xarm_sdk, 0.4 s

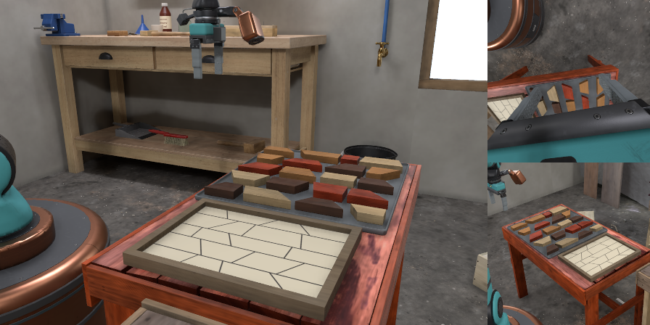R 421 419 814, 0 0 -100, 0 100 0, 110. Camera 939 -603 926, -36 88 -30, 93 38 -1
arm.set_servo_cartesian([421.2, 418.6, 813.8, -179.9, -0.1, -180.0])
arm.set_gripper_position(850)

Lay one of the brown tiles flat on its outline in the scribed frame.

arm.set_servo_cartesian([432.1, 412.8, 805.5, -179.9, -0.1, -180.0])
arm.set_gripper_position(453)
